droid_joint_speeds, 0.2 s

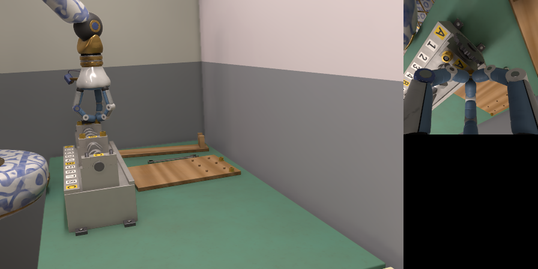R joints 0 7 24 127 -4 47 13, 365 132 152, 0 0 -100, 97 25 -1, 7, tips 0 -12 132, 10 5 132, -9 5 132. Torso joints 458. Base. Camera 306 -1027 353, 29 93 -22, 95 -30 -4

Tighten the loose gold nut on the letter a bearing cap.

[-0.11, -0.02, -0.12, -0.01, 0.03, 0.02, 1.18, 1.00, 0.000, 0.007, -0.007, -0.008, -0.005, -0.008, 0.010, -0.006, -0.010, 0.000, 0.000, 0.000, 0.00]
